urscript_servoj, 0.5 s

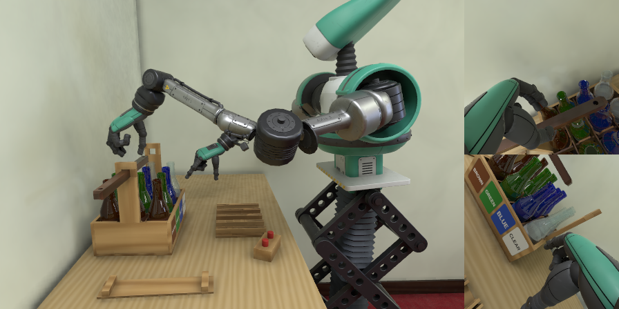R joints 48 56 -60 125 22 -64 41, 496 -144 914, 27 -13 -95, 89 41 20, 72, tips 15 -12 123, 15 105 124, 6 44 75, -10 40 66, -22 39 60. L joints 78 24 -49 69 52 -77 35, 676 109 1069, -2 -24 -97, -100 3 1, 34, tips 15 -23 124, 23 -72 125, 6 -72 125, -10 -40 66, -22 -39 59. Torso joints 276. Base. Camera 430 953 1238, -4 -98 -21, -100 4 -1
servoj([0.8337, 0.9735, -1.0457, 2.1759, 0.3920, -1.1178, 0.7151]) # right
rq_move(64) # right
set_thumb([0.015, -0.012, 0.123]) # right
set_index([0.015, 0.105, 0.124]) # right
set_middle([0.006, 0.044, 0.075]) # right
set_ring([-0.010, 0.040, 0.066]) # right
set_little([-0.022, 0.039, 0.060]) # right
servoj([1.3669, 0.4142, -0.8518, 1.2047, 0.9125, -1.3413, 0.6173]) # left
rq_move(165) # left
set_thumb([0.015, -0.023, 0.124]) # left
set_index([0.023, -0.072, 0.125]) # left
set_middle([0.006, -0.072, 0.125]) # left
set_ring([-0.010, -0.040, 0.066]) # left
set_little([-0.022, -0.039, 0.059]) # left
set_torso([0.276])
set_base([0.000, 0.000, 0.0000])

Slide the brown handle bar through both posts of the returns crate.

servoj([0.8336, 0.9743, -1.0452, 2.1764, 0.3925, -1.1169, 0.7151]) # right
set_thumb([0.015, -0.012, 0.122]) # right
set_index([0.016, 0.105, 0.124]) # right
set_middle([0.006, 0.044, 0.074]) # right
set_ring([-0.010, 0.041, 0.066]) # right
set_little([-0.021, 0.039, 0.060]) # right
servoj([1.3653, 0.3473, -0.8799, 1.1924, 0.8680, -1.3402, 0.6727]) # left
set_base([0.000, 0.000, 0.0002])
